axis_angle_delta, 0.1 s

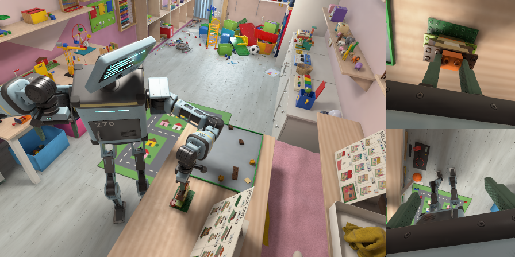R 400 -164 425, 0 0 -100, 0 -100 0, 110. L 479 326 127, 0 0 -100, 86 -51 0, 30. Base. Camera 1150 167 1081, -73 19 -65, 19 98 8

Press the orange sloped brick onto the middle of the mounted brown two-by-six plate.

left position: -0.1 -0.1 0.0; gripper: 0.0
base: 0.0 0.0 0.0
